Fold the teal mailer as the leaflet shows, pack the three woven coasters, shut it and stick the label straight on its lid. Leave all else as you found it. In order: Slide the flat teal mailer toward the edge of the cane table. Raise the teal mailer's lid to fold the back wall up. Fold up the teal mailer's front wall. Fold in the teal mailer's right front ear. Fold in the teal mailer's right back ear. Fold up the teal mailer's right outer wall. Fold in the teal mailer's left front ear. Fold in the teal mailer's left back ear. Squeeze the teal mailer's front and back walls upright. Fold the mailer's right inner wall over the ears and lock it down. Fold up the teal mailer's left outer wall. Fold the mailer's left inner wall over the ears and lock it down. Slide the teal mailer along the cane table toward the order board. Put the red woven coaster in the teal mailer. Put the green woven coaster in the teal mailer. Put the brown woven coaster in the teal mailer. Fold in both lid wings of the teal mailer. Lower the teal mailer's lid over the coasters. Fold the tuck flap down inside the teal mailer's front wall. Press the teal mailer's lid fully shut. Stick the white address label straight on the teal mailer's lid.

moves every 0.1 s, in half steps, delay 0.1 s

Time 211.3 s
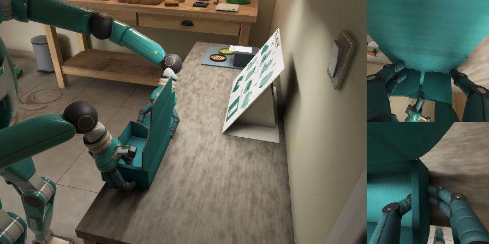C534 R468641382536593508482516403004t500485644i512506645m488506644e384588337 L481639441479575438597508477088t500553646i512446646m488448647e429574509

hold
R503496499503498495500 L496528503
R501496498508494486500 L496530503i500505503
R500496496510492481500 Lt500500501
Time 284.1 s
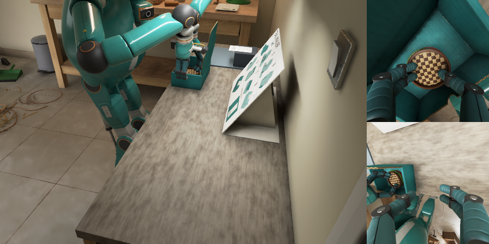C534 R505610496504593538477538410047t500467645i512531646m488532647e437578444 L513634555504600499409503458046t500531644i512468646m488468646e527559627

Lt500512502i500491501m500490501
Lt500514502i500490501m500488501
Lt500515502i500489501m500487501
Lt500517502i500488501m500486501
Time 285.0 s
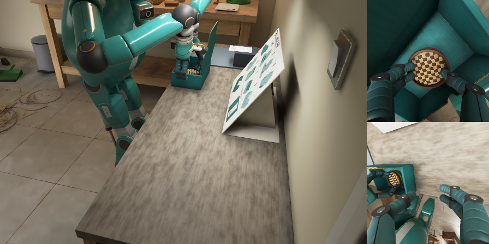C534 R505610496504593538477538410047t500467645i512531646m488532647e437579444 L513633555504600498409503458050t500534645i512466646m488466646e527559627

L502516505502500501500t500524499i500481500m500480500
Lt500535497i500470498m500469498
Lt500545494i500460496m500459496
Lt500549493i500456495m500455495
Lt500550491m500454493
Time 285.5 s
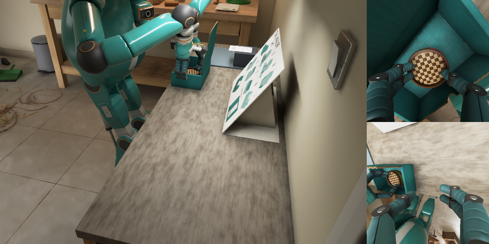C534 R505610496504593538477538410047t500467645i512531646m488532647e437579444 L513632555505600499409504458068t500539645i512444646m488464646e527558627

Lt500548489i500503500m500447491
Lt500548488i500511502m500444489
L495522504i500513503m500441488
Li500509502m500439487
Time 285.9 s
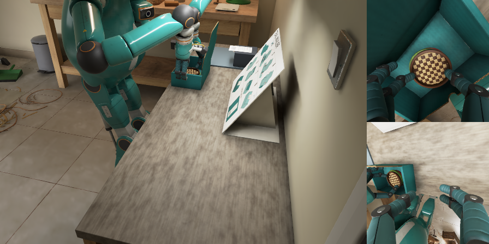C534 R505610496504592538477538410047t500467645i512531646m488532647e437579444 L514632555505600499409504458074t500543645i512436645m488467645e528558627

Lt500497501m500504501
Lt500472509i500505501m500497499
Lt500458509i500514501m500508505
Lt500454502i500524500m500516507
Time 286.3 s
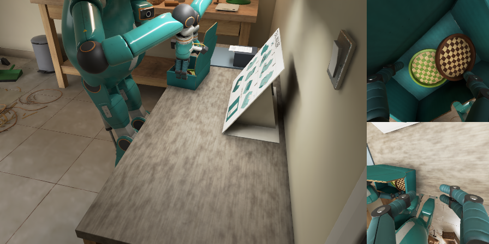C534 R505610496504593538477538410047t500467645i512531646m488532647e438578444 L513635555504600499409503458123t500572642i512445647m488420640e527560627

Lt500502500i500496499m500499501
Lt500512500i500490499m500502503
Lt500515500m500507502
Lm500508503
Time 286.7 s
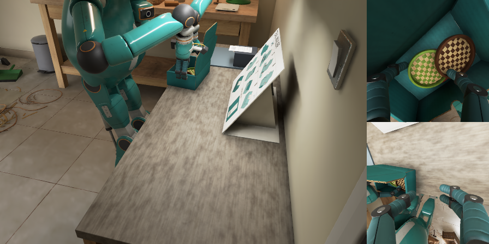C534 R505610496504593538477538410047t500467645i512531646m488532647e437578444 L513635555504600499409503458099t500552646i512450647m488421643e527560627

R500500500 Lt500503499m500509502
Lt500500499m500513501
Lm500514501
Lt500498501i500503501m500503501
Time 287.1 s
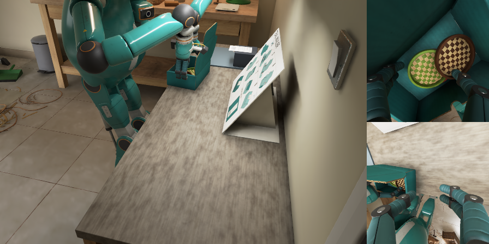C534 R505610496504593538477538410047t500467645i512531646m488532647e437578444 L513635555504600499409503458100t500557645i512445647m488434647e527560627

Lt500485501i500512501m500508502
Lt500501500i500500501m500500499
Lt500494500i500506500m500510500
Lt500507499i500493499m500501499
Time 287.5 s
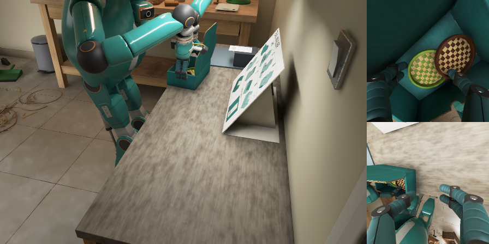C534 R505610496504593538477538410047t500467645i512531646m488532647e437578444 L513635555504600499409503458087t500551646i512450648m488444647e527560627

hold
L500496500
L500484500
L497466501499500497500
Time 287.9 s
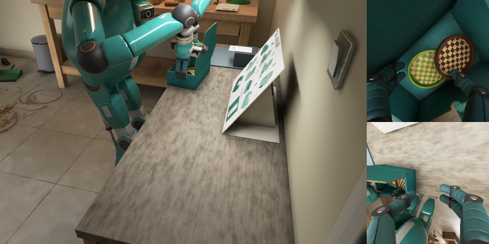C534 R505610496504593538477538410047t500467645i512531646m488532647e437578444 L513635555504600499409503458093t500555645i512446647m488445647e527560627

L493444501498500495500
L487432502498500495500t500490500i500507500m500506500
L484434505498500495500t500485500i500512500m500511500
L481444506i500512500m500511500
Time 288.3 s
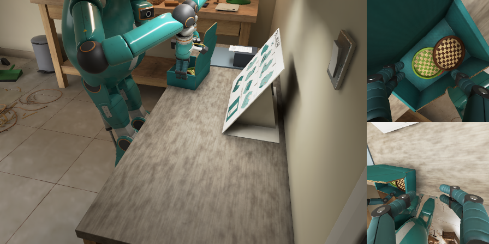C534 R505610496504593538477538410047t500467645i512531646m488532647e437578444 L512624555507600498409506458091t500554645i512446647m488446647e528553628

L481452506499500497500t500494500i500512500m500511500
L485460503i500505500m500510500
L490476502501500498500t500498500i500505500m500505500
L496488500t500497500i500504500m500504500
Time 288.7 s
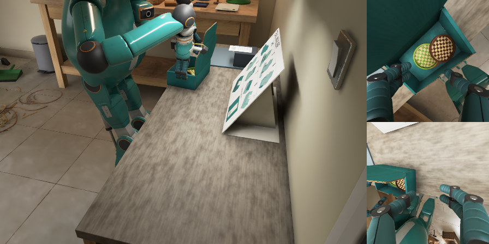C534 R505610496504592538477538410047t500467645i512531646m488532647e437578444 L508613557510599497410508458065t500542645i512460647m488460647e528546628

Lt500496500
Lt500495499i500504499m500505499
Lt500499500i500501500m500501500
Lt500499500
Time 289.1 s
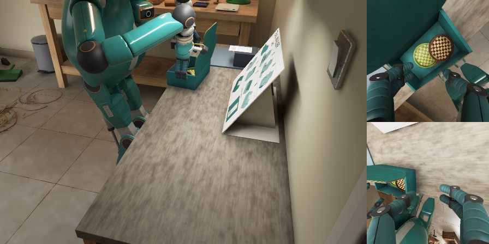C534 R505610496504593538477538410047t500467645i512531646m488532647e437578444 L507611557510599498410508458055t500537645i512464646m488465646e528545628

B497500500
B487499500
B471497500
B457495500
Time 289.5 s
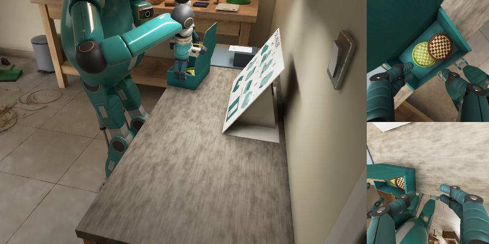C534 R501611497503593538477537410047t500467645i512531646m488532647e432578445 L503612557509600498410508458056t500537645i512464647m488464647e523546628

B450494500
B451495500
B460496500
B476498500
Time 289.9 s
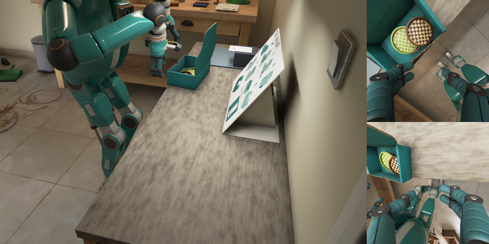C534 R480610499504592538477538410047t500467645i512531646m488532647e416578447 L483611560511599498410509458056t500537645i512464647m488464647e506545631

hold
hold
hold
hold
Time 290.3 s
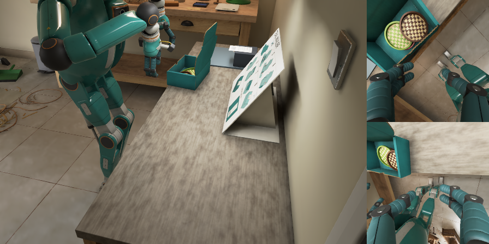C534 R478610500504593538477538410047t500467645i512531646m488532647e410578448 L480612561510599498410508458056t500537645i512464647m488464647e500545632

hold
hold
hold
hold
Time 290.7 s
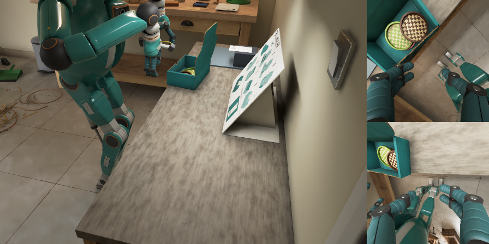C534 R477610500504593538477538410047t500467645i512531646m488532647e410578448 L480611561510599498410508458056t500537645i512464647m488464647e501545631

hold
hold
L527504501494486499500t500507500i500493500m500493500
L553510499486472497500t500509500i500491500m500491500
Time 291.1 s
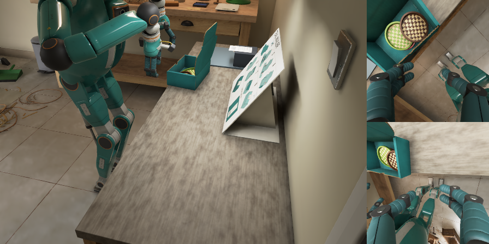C534 R477610500504593538477538410047t500467645i512531646m488532647e410578448 L480612560510599497410508457056t500537645i512464647m488464647e501545631

L564512500483466498500
L564510500483468498500
L564512498481466497500
L564512498482466495500
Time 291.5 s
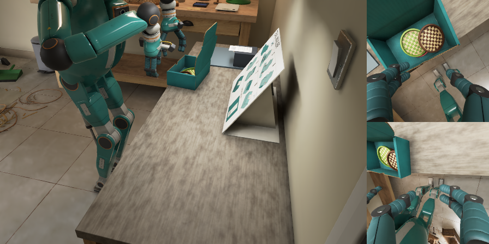C534 R477610500504592538477538410047t500467645i512531646m488532647e410578448 L496614560514598487425502433073t500546645i512455647m488455647e501550641

L562516499484468496500
L558524497484468496500
L548540494488478498500
L538550493494488499500
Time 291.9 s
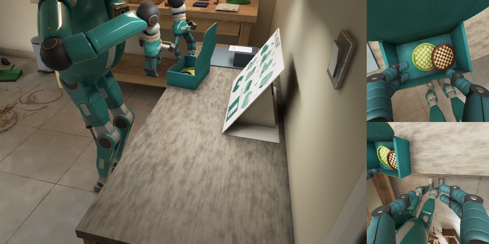C534 R477610500504593538477538410047t500467645i512531646m488532647e410578448 L508620559520596480441495419073t500546645i512455647m488455647e500555645

L523538494496494498500
L511518497
L503508499
hold
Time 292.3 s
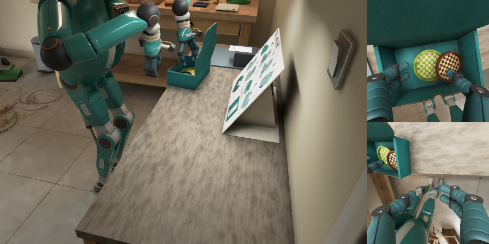C534 R477610500504593538477538410047t500467645i512531646m488532647e410578448 L511625558521595479444494418073t500546645i512455647m488455647e500558645

L500500500
hold
L500502500
L503516499
L504532500
L504538500
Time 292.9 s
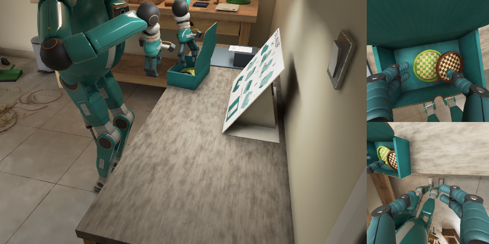C534 R477610500504593538477538410047t500467645i512531646m488532647e410578448 L512627558521595479444494418073t500546645i512455647m488455647e500559645

L504536500
L503526499
L500516500
L500510500
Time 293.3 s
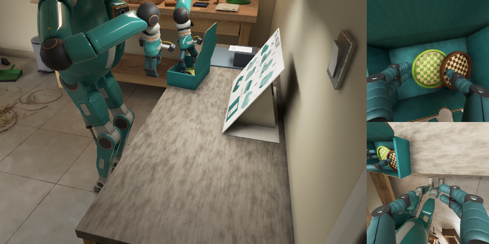C534 R477610500504593538477538410047t500467645i512531646m488532647e410578448 L513634558521595479443494418073t500546645i512455647m488455647e499563644

L500508500
L500506500
hold
hold
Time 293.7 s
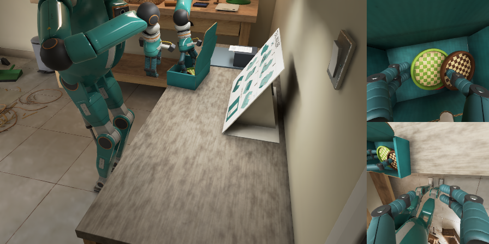C534 R477610500504593538477538410047t500467645i512531646m488532647e410578448 L513635558521595479443494418073t500546645i512455647m488455647e499564644

hold
L501498503504498500500t500497500i500502500m500501500
L500496504509498500500t500494500i500504500m500504500
L501496503510498498500t500490500i500507500m500507500
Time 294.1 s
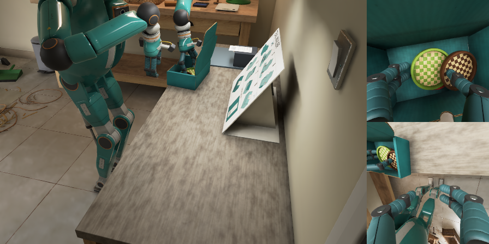C534 R477610500504593538477538410047t500467645i512531646m488532647e410578448 L513635558521596480444495417073t500546645i512455647m488455647e499564643

L503498504508498498500t500493500i500505500m500505500
L502500505t500491499i500507499m500507499
L502502505t500495500i500505500m500504500
L503502504502500501500t500492499i500507499m500506499
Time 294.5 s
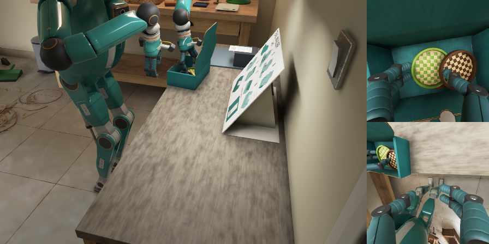C534 R477610500504593538477538410047t500467645i512531646m488532647e410578448 L513635559523596485445500417059t500538645i512461646m488462647e500563641

L503504504t500496500i500504500m500503500
L503504504t500493499i500505499m500504499
L502504505t500497500i500502500m500501500
L502504505t500495500i500503500m500503500
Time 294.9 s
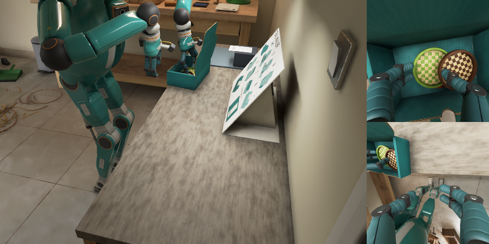C534 R477610500504593538477538410047t500467645i512531646m488532647e410578448 L513634560522596485445500417053t500535645i512465646m488465646e500563642

L502504505t500499500i500501500m500499500
L503504504t500495500i500505500m500505500
L503504504
hold
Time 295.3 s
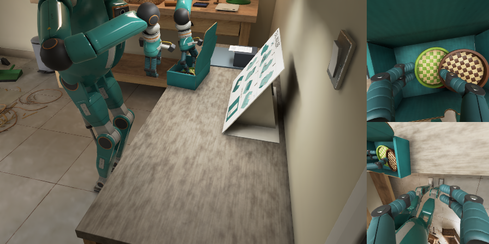C534 R477610500504592538477538410047t500467645i512531646m488532647e410578448 L514635561522596485445500417048t500532645i512467646m488467646e500563642

L503504504t500495500i500504500m500503500
Lt500496500i500505500m500503500
Lt500496500m500504500
L502502501t500496500i500505500m500504500
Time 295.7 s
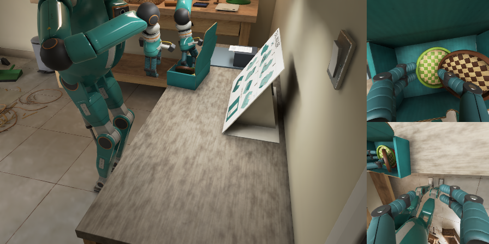C534 R477610500504593538477538410047t500467645i512531646m488532647e410578448 L514635561522596486445500417039t500527645i512470646m488471646e499563643

Li500505499
L500502500t500497499i500505499m500504499
Lt500496499i500505499
hold
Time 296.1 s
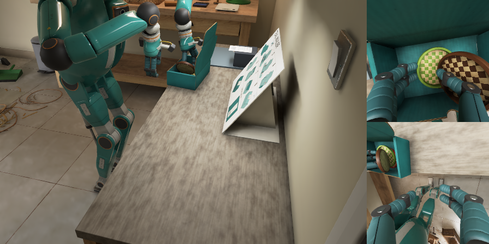C534 R477610500504593538477538410047t500467645i512531646m488532647e410578448 L514635561522596486445500417035t500525645i512472646m488474646e499563643

hold
Lm500503500
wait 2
Li500505500
Li500505499m500503499
Li500505499
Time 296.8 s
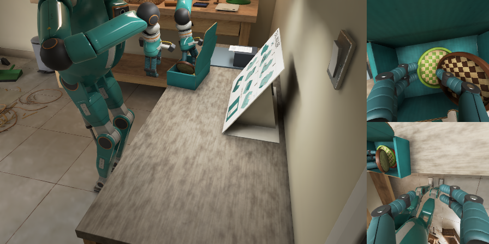C534 R477610500504593538477538410047t500467645i512531646m488532647e410578448 L514635561522596486445500416033t500524644i512473647m488474646e499563643

hold
hold
Lt500498500
hold
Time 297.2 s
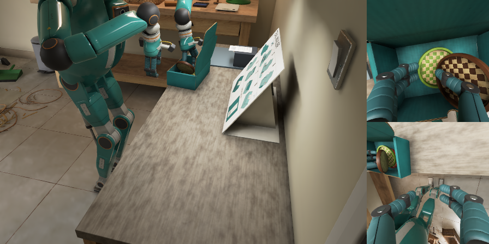C534 R477610500504593538477538410047t500467645i512531646m488532647e410578448 L514635561522596486445500417031t500523644i512474646m488476646e499563643

hold
hold
hold
hold
hold
hold
hold
hold
hold
hold
hold
hold
hold
hold
hold
hold
hold
hold
hold
hold
hold
hold
hold
hold
hold
hold
hold
hold
hold
hold
hold
hold
hold
hold
L500504500
hold
Lm500502500
hold
hold
hold
hold
hold
hold
hold
hold
hold
hold
hold
hold
hold
hold
hold
hold
hold
hold
hold
hold
hold
hold
hold
hold
hold
hold
hold
hold
hold
hold
hold
hold
hold
hold
hold
hold
hold
hold
hold
hold
hold
hold
hold
hold
hold
hold
L500504500
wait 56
L500504500
hold
hold
hold
hold
hold
hold
hold
hold
hold
hold
hold
hold
hold
hold
hold
hold
hold
hold
hold
hold
hold
hold
hold
hold
hold
hold
hold
hold
hold
hold
hold
hold
hold
hold
hold
hold
hold
hold
hold
hold
hold
hold
L504502505
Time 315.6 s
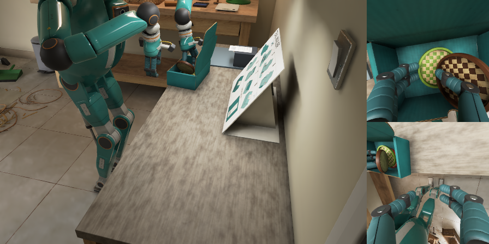C534 R477610500504593538477538410047t500467645i512531646m488532647e410578448 L514635562522596485445500417030t500523644i512475646m488476646e499563643

L507502508503500499500
L509500509t500497500i500504500m500503500
L509498509503498499500i500502500
L506498506t500497500i500502500m500503500
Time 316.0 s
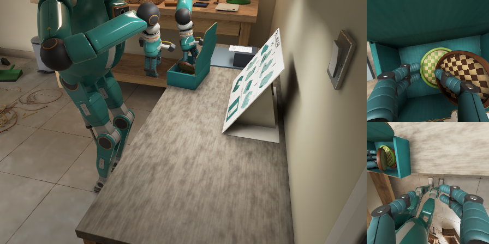C534 R477610500504592538477538410047t500467645i512531646m488532647e410578448 L516635563522597487445501416025t500521644i512478646m488478646e499562644

L504498502501500498500t500496499i500503499m500504499
Lt500496499i500504499m500504499
Lt500495499i500505499m500504499
Lt500495499i500504499m500504499
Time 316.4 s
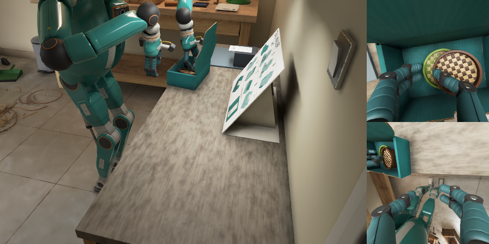C534 R477610500504593538477538410047t500467645i512531646m488532647e410578448 L516634564523596487446502416019t500517644i512481645m488482645e500562644

Lt500495499i500504500m500504500
Lt500495498i500505499m500505499
Lt500495499i500505500
Lt500496499m500504499
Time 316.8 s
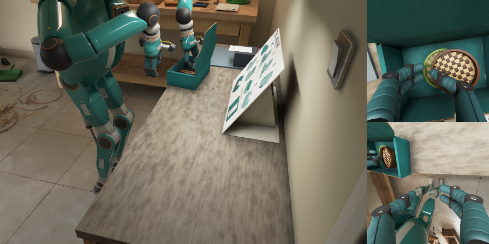C534 R477610500504593538477538410047t500467645i512531646m488532647e410578448 L516634564523596487446502416008t500512642i512486644m488486645e500562644

Lt500497500i500503500m500503500
Lt500497500i500503500m500503500
Lt500497500i500503500m500503500
Lt500497499i500503499m500503499
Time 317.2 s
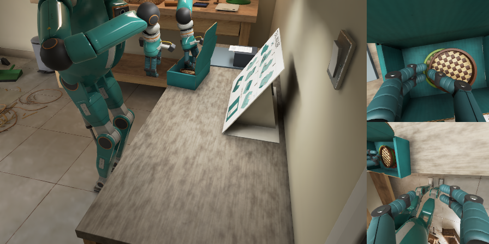C534 R477610500504593538477538410047t500467645i512531646m488532647e410578448 L516634564523596487445502416000t500507642i512491644m488490644e500562644

Lt500498500i500502500m500502500
Lt500503502i500498501m500499501
hold
hold
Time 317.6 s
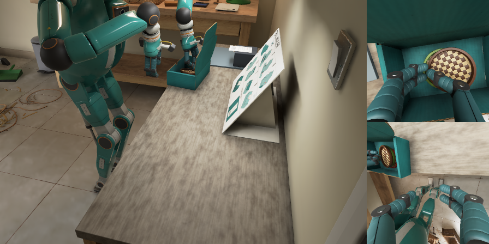C534 R477610500504593538477538410047t500467645i512531646m488532647e410578448 L516634564523596487445502416000t500506642i512492644m488491644e500562644

R521474502498474492500t500504500i500495500m500495500 L492456507t500499500i500501500m500501500
R545448506495448484500t500508500i500493500m500493500e562472511 L490412515500504500500t500499500i500501500
R554436509494438481500t500507499i500495499m500495499e573450512 L499398527499522502500t500502501i500498501m500498501
R554442509496438482500t500502500i500498500m500497500e568442514 L510414537499544506500t500509501i500492501m500492501
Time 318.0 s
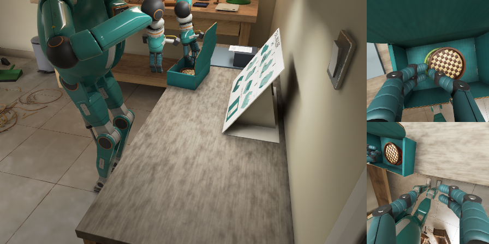C534 R482604500502593537496537407040t500471645i512528646m488528647e416576449 L515625565523596487445502417000t500508643i512491645m488491645e500556647

R558442511497438480500t500504500i500496500m500495500e564438516 L519420542499558506500t500513502i500488502m500488502
R559446513495438479500t500503501e564438521 L523426542501562507500t500511501i500490501m500490501
R565456519495438479500t500504500i500496500e566446529 L529428543500564509500
R569466523495438479500t500508497i500494498m500493498e567450536 L536432542498566508500
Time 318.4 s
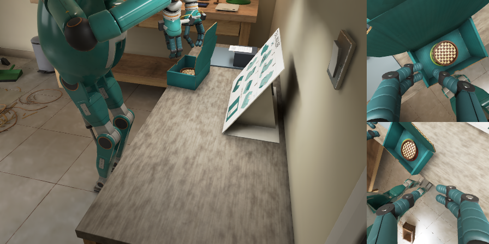C534 R494592502499594534543531415030t500476645i512523646m488523646e431563453 L518607573513597480417499444020t500519645i512481647m488481647e498546659

R571480529495438479500t500501500i500499500m500499500e567464545 L546434541499566506500
R572494534495438479500t500506499i500496499m500495499 L554440538499566506500
R573504537495438479500t500497501i500502501m500502501 L563446531499566506500
R567508536497442480500t500497501i500501501 L570456522499566506500
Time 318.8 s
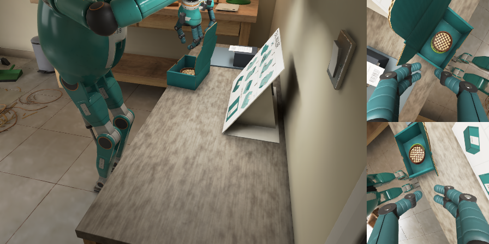C534 R511588509498596529583518448020t500482644i512519645m488518646e449555466 L529591583494597476400493494026t500522645i512479647m488479647e497541661

R541506522498464487500 L572476500500556504500
R514502508498486495500 L568494482501544503500
L546502482502528501500
L522502489500514500500
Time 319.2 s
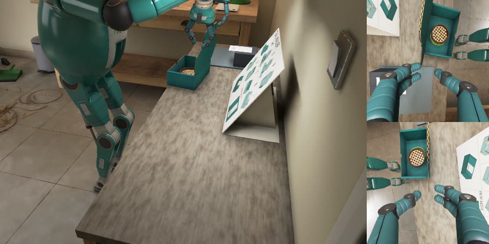C534 R519589513498596526594511468026t500478645i512521646m488520646e453554471 L542587582482596480406489531026t500522645i512479647m488479647e500541645

L508502498
L504502502
L502502501501500498500
hold
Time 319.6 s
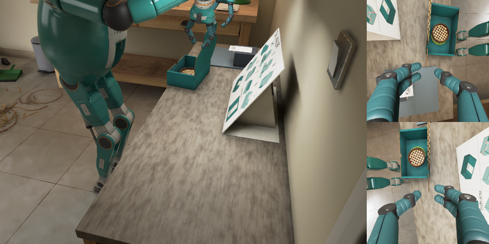C534 R519588513499596526594510467026t500478645i512521646m488520646e453554470 L544587582481596481407489535026t500522645i512479647m488479647e500541643

R500506500 L499506497i500501500m500501500
R502530505t500504499i500497499m500497499 L497530494t500497499i500503499m500503499
R503554511502498501500t500499500i500501500m500501500 L495554488t500501500i500501500m500501500
R503556511t500504499i500497499m500497499 L495556488t500497499i500503499m500503499
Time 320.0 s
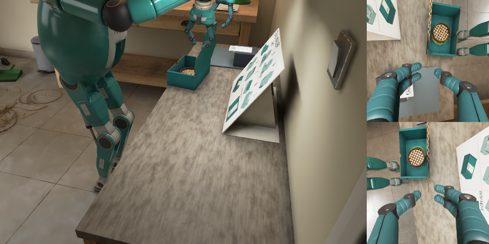C534 R519591513499596526594510467025t500479645i512520646m488520646e453556470 L544589581482596481407489535024t500521645i512480647m488480646e500542643

R502540510500498500500t500499501i500500501m500501501 L493542492t500501500i500499500m500499500
R499534511 L494534494500500500500i500499500m500499500
R499532511 L493532496t500501501
R500520504 L496520495
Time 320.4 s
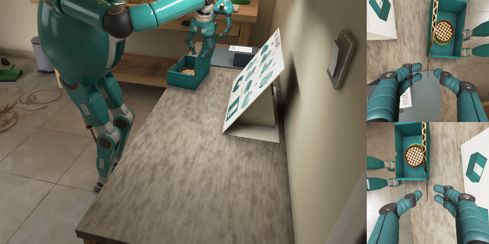C534 R519602516498596527594511469024t500479646i512520647m488520647e453562471 L542600579481596481407489535023t500521645i512480646m488480646e501548643

hold
hold
R500500500t500505500i500495500m500495500 Lt500496500i500503500m500503500
Rt500506500i500494500m500494500 Lt500495500i500504500m500504500
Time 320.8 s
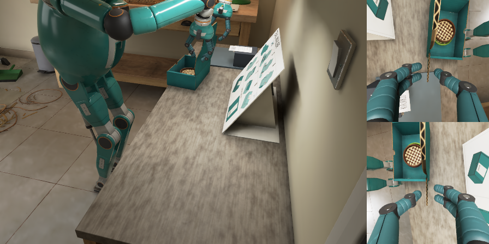C534 R519603516498596527594511469024t500479646i512520647m488520647e453562471 L542602579482596481407489535024t500521645i512480646m488480646e501549643

Rt500506500i500494500m500494500 Lt500495500
Rt500506500i500494500m500494500 Lt500495500i500504500m500504500
Rt500506500i500494500m500494500 Lt500495500i500504500m500504500
Rt500506500i500494500m500494500 Lt500495500i500504500m500504500
